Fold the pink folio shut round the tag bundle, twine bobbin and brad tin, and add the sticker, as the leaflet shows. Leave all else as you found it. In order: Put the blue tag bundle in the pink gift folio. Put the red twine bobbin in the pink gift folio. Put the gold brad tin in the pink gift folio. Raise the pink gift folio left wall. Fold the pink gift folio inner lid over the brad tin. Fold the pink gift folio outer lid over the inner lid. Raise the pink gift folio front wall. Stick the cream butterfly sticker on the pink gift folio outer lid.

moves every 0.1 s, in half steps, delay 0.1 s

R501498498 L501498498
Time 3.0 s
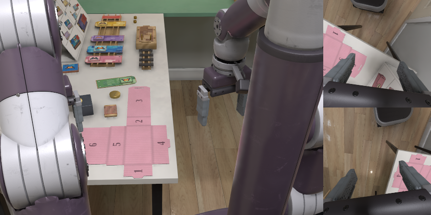C536 R538633428500600501407500462094e554538371 L444635412500600499407500462094e461544354

R501492498 L501492498
R501478498e501482498 L501478498e500482500
R499462497e500464500 L499462497e500464500
R499454497e500456500 L500454496e500456500
R501452498e501458498 L501452498e501458498
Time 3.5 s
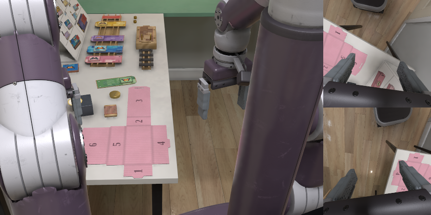C536 R538627428500600501407500462094e554534371 L444629412500600499407500462094e461540354

R501456498e501458498 L501456498e500460500
R501468498e500460504 L501468498e498462504
Re499476506 L501484498e498476504
R501496498
hold
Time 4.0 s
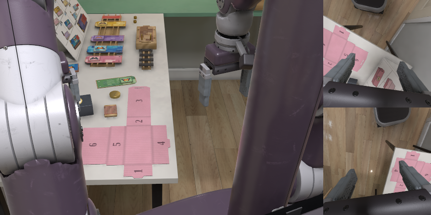C536 R538619428500600501407500462094e554524372 L444621412500600499407500462094e461530354

hold
hold
hold
B499498503
B498494508
B498490514
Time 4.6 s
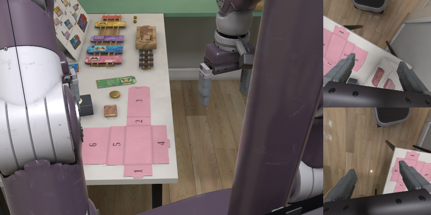C536 R538619428500600501407500462094e554524371 L444621412500600499407500462094e461530354

B497486520
R503500499 B495483525
B494479531
B494475536
B493471541
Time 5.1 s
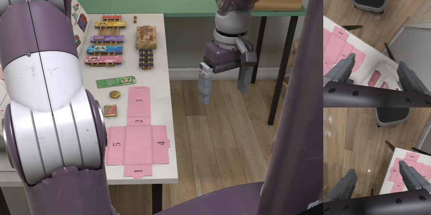C536 R537619430500600501410500456094e558524375 L445621407501600499410500455094e467530350

B492467547
B491464552
B491461556
B490458560
B489455564
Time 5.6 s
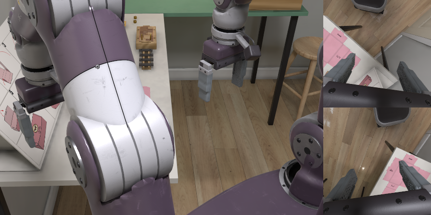C536 R536619435500600501421500439094e567524385 L450621395501600500421500439094e482530344

B489452567
B489450571
B489448574
B488446577
B488444579
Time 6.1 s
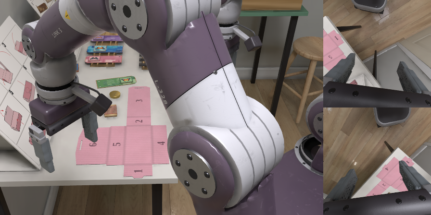C536 R534619442500600501440500420094e576524402 L461621381501600500440500420094e505530340

B488443581
B488442583
B488441584
B488440584
B487440585
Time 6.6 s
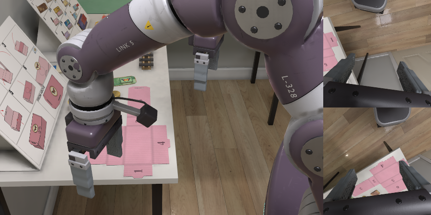C536 R529619448499600500464500407094e581524424 L476621369501600500464500407094e532530343

B487440585
B488441584
B488441583
B488442582
B488444580
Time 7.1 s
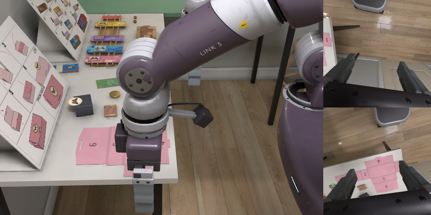C536 R520619454499600500499500400094e578524447 L499621362501600500499500400094e558530355

B488445578
B488446576
B489448574
B489451571
B490453567
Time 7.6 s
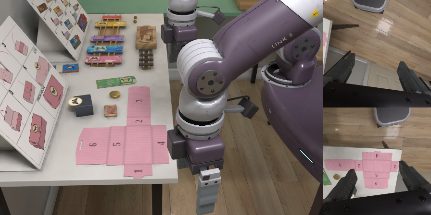C536 R513619457499600500526500403094e569524467 L517621362501600500526500403094e578530373

B490456562
B490459558
B491462555
B492465550
B492469545
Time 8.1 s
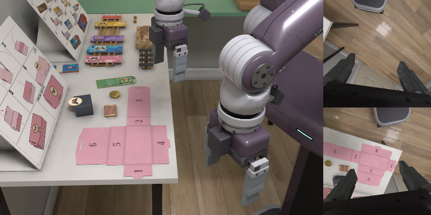C536 R505619457499600500550500414094e559524480 L534621366500600500550500414094e589530390

B493472540
B494476534
B495480529
B496483524
B497487518
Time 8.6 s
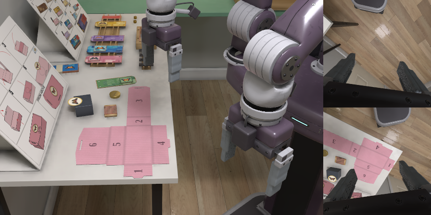C536 R501619456500600500562500422094e550524487 L542621370500600501562500422094e593530402

B497492512
B498496506
hold
hold
hold
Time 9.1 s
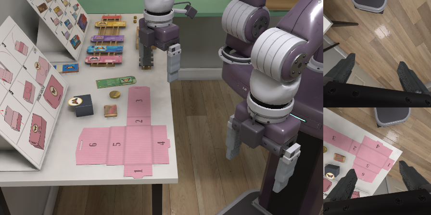C536 R500619456500600500565500424094e548524488 L545621372500600501565500424094e594530406

hold
hold
E492501
E469505
E437510
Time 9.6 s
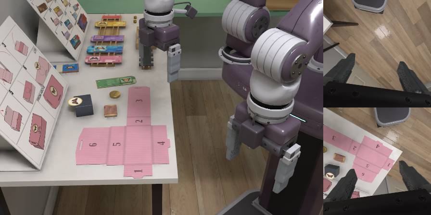C536 R500619455500600500565500424094e548524488 L545621372500600501565500424094e594530406

E404514
E381518
E373519
E381518
E406514
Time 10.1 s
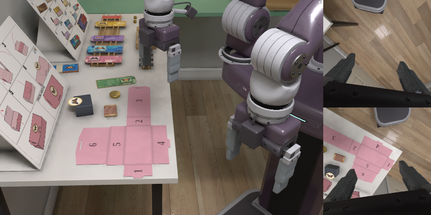C536 R500619455500600500565500424094e548524488 L545621372500600501565500424094e594530406

E441509
hold
hold
hold
hold
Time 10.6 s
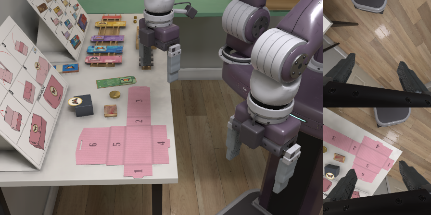C536 R500619455500600500565500424094e548524488 L545621372500600501565500424094e594530406

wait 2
R473516538498506506481 L476524526492512514460
R443532577494510510500 L449552551485524528460
R434538593494512512500 L437558563481526534460
R432540593496512516500 L435558563479526534460
R434540591500512516500 L437560565481528536460
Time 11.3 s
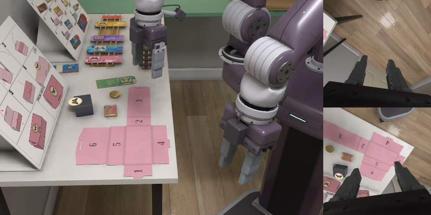C536 R490625468494600496561501420075e544525491 L536631380484598492554502416043e593530410

R434538591502512516500 L437560565483530538485
R434538591504514516500 L437558565485530540500
R434538591504514516500 L437558569485530540500
R432536591506514514500 L435558573487532540500
R432536591506514514500 L437556571489534540500
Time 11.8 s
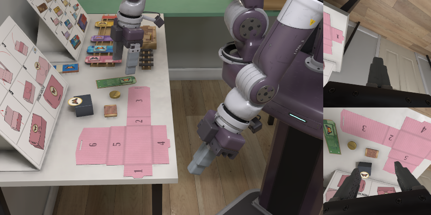C536 R471636493481598498550508414075e531530496 L519648397449585486530501404000e581538414

R434538591506516514500 L441556569489532538500
R434538591506516512500 L449550563489528536500
R434536591506514512500 L471528541492518524500
R434536593506516512500e468524523 Le494522504
R434534593504516512500e447550545
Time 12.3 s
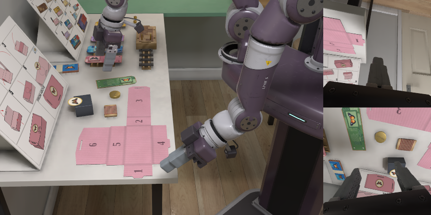C536 R454646516473596504538515409075e515540506 L505661412425566493506497400000e565556418

R434536593504516512500 L504498500
R432538593506516512500
R432538591504516512500
R434534591502516514500
R434534593500514516500
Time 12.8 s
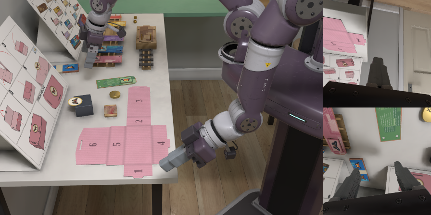C536 R434658543465593512521521405075e501556519 L504661413423564494504496400000e565556418

R434534593498514516500
R440534587496512516500
R463520553
R488502518500502506500
R500494502
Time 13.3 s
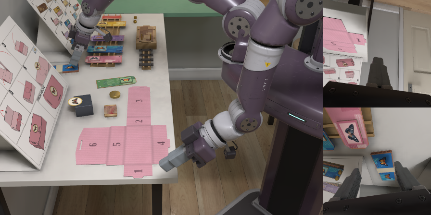C536 R418667565456589514509520402075e494576531 L504661413423564494504496400000e565556418

hold
hold
hold
R502496500
R502494500
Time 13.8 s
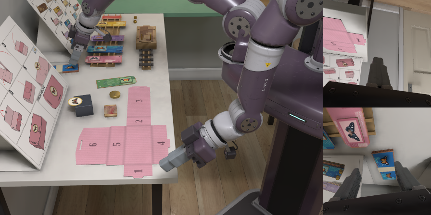C536 R418667565455588515508520402075e494576531 L504661413423564494504496400000e565556418

hold
hold
hold
R488514488480490508500
R474528478460482517500
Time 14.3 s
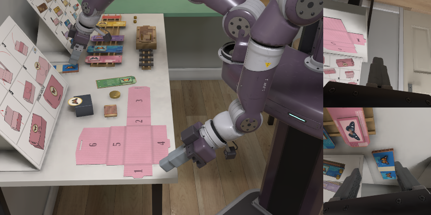C536 R418667565455588515508520402075e494576531 L504661413423564494504496400000e565556418

R470536481466484517500
R476538488482490510500
R488530492
R498514496498498504469
R502504500
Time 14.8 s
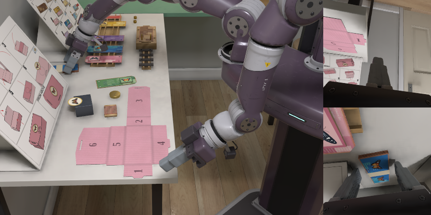C536 R411676561447584490518500402075e493591537 L504661413423564494504496400000e565556418

hold
R502498500
hold
L502498500
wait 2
R514468498
R530438497500498500500 L502498500
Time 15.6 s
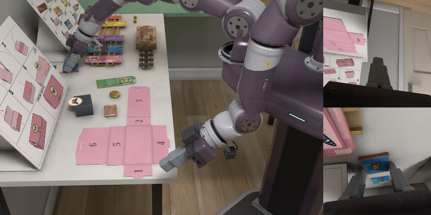C536 R411677562446584490518500402053e493592537 L504661413423564494504496400000e565556418

R560428487500492500500
R586438472498484498500
R603452462498478498500
R607468452498474498500
R601478434498468498500
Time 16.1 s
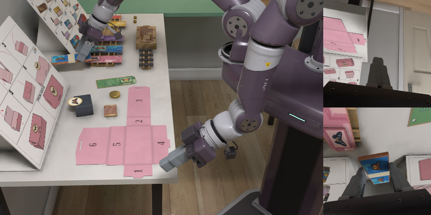C536 R428662557447584485528501404053e503569536 L504661413423564494504496400000e565556418

R590486414498462498500
R574494399500456498500
R562500389498454500500
R558504385498454500500
R558504385498454500500
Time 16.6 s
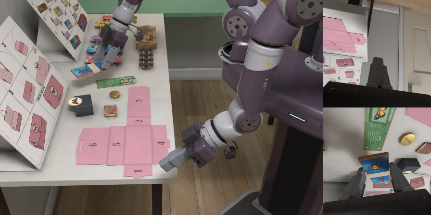C536 R450660533456584468559501420053e512557528 L504661413423564494504496400000e565556418

R560504383498452498500
R558502385498452498500e497486458
R558502387498454500500e493488456 Le498500500
R558504387498454500500
R560504387498454500500
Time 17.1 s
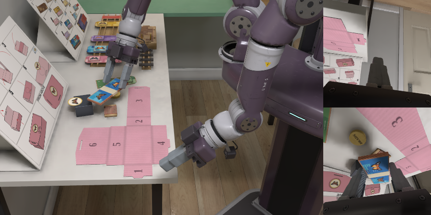C536 R463661505472584454585500448053e513553516 L504661413423564494504496400000e564556418

R560502389498454500500
R560502389498454500500
R558506393498456500500
R548522411498464500500
R535538433498474500500
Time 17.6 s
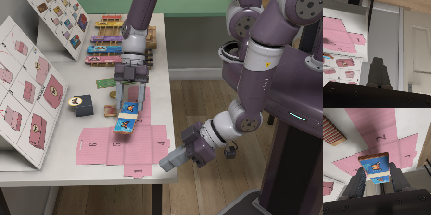C536 R479663472495584446600500492053e513553501 L504661413423564494504496400000e565556418

R521552458498486500500
R510556478
R504540492
R502518498
hold
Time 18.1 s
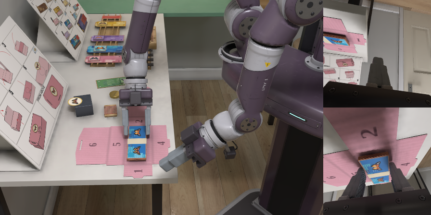C536 R484676461503584445600500504053e508563494 L504661413423564494504496400000e565556418

R502500500
hold
hold
R502500500500498500513
hold
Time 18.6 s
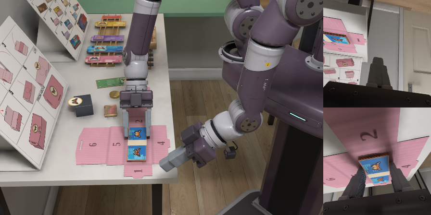C536 R484677461502584446600500504055e507564494 L504661413423564494504496400000e565556418

hold
hold
R502482500
R502454500
R494438510506500500495
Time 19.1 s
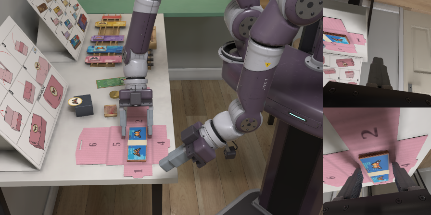C536 R483674461502584446600500504066e508563494 L504661413423564494504496400000e565556418

R481436528514496502500
R463452553526492504500
R447480575538488503500
R438500589546488505500
R434506593548488505500
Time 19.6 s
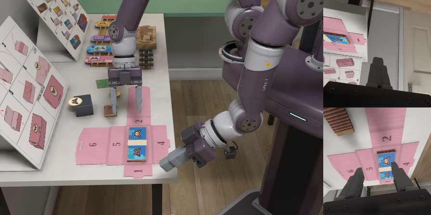C536 R474663474503594466599501511061e511551495 L504661413423564494504496400000e565556418

R438504587546488505500
R443502579542490507500
R459500557530492505500
R482498526516496504500
hold
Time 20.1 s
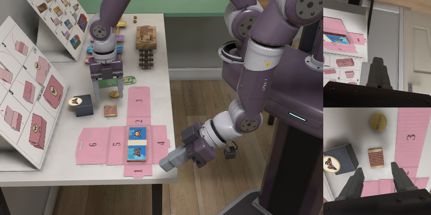C536 R460664493501600497598500520061e504553496 L504661413423564494504496400000e565556418

hold
hold
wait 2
R504498500
hold
R504498500
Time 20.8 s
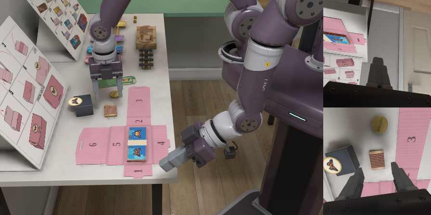C536 R460664494500600500598500520061e504553495 L504661413423564494504496400000e565556418

hold
hold
R502526502500504500494
R504554502500510500500
R504562502500508500500
R502554502500504500500
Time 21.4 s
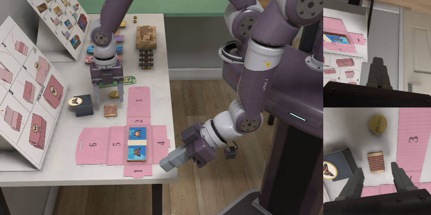C536 R460669494500600500598500518061e501557495 L504661413423564494504496400000e565556418

R504536502
R504516500
R502502500500500502500
hold
R502498500
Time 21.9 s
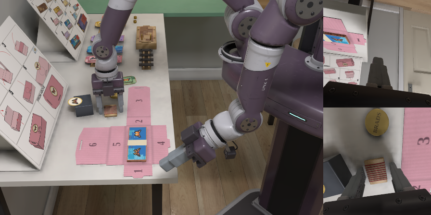C536 R460679495500600500599500515055e497563495 L504661413423564494504496400000e565556418

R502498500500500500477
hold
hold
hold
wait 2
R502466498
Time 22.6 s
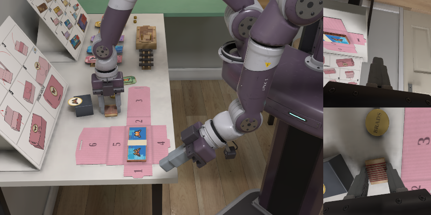C536 R460679495500600500599500515040e497563495 L504661413423564494504496400000e565556418

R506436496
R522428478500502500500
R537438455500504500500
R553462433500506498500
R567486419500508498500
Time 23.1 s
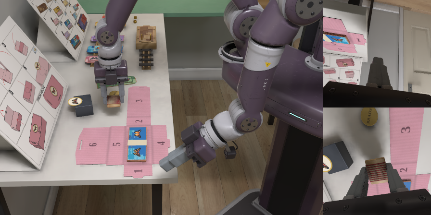C536 R465665488499600500599501512040e505552492 L504661413423564494504496400000e565556418

R570498413498508498500
R570502413498508498500
R561516425498506500500
R549532443498504500500
R529546467
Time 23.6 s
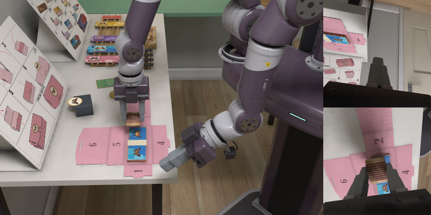C536 R482667466499600500600500506040e513548479 L504661413423564494504496400000e565556418

R512552488
R504540498500502500500
R502518500
hold
hold
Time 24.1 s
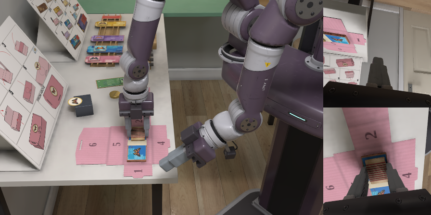C536 R484677463500600500600500504040e510555474 L504661413423564494504496400000e565556418

hold
R502502500498500500512
hold
hold
hold
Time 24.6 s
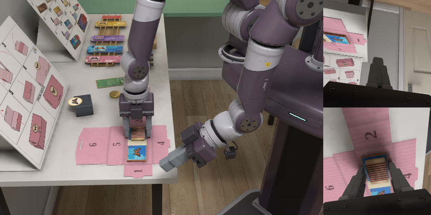C536 R484677463500600500600500505052e510556474 L504661413423564494504496400000e565556418

R502492500
R502464500
R500436506500500500505
R491432532500502500500
R477444562502506498500
R464468587502508498500
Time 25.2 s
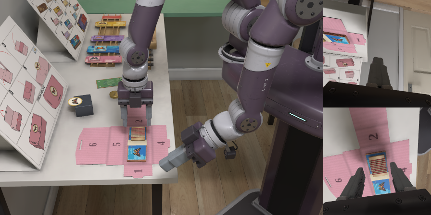C536 R483666466499600499600501504057e514548479 L504661413423564494504496400000e565556418

R456492601500510500500
R454502607500510500500
R454502609502510500500
R456502609502510502500
R458504609502510502500
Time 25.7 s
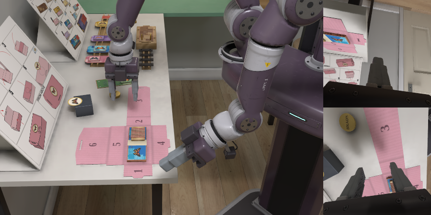C536 R471663493501600499600499495057e510548495 L504661413423564494504496400000e565556418

R458502603504510502500
R464502589504508500500
R479500554502506500500
hold
hold
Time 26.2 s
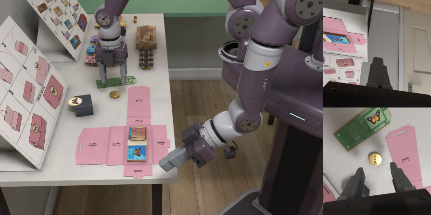C536 R462664516501600499599499488057e504553508 L504661413423564494504496400000e565556418

hold
hold
R484502524
R467506547
R459510561
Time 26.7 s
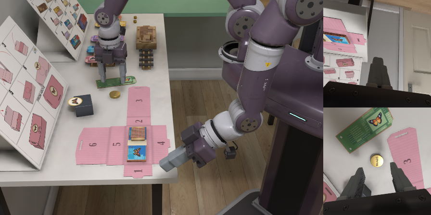C536 R460665519500600500599500487057e504554509 L504661413423564494504496400000e565556418

R457512563
R463522555
R473536541
R486546520
R498548506
